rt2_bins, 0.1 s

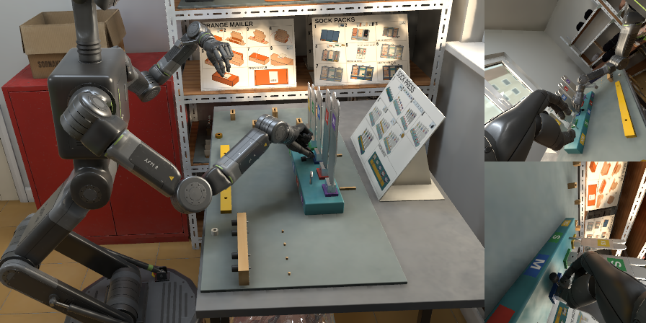R 651 -28 75, 74 -5 -67, 7 100 0, 0, tips 15 36 123, 17 56 124, 6 44 67, -10 41 60, -21 37 54. L 404 311 251, 32 -51 -80, -27 76 -59, 27, tips 15 -26 125, 24 -68 125, 6 -68 126, -10 -40 66, -21 -39 60. Base. Camera 332 -1367 807, 7 87 -48, 99 -10 -4

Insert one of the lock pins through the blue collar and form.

0 122 128 131 128 121 132 218 128 122 128 127 135 128 128 128 130 128 128 130 128 128 130 128 128 128 128 128 128 183 128 128 128 128 128 128 128 128 128 128 128 128 128 128 128 128 128 128
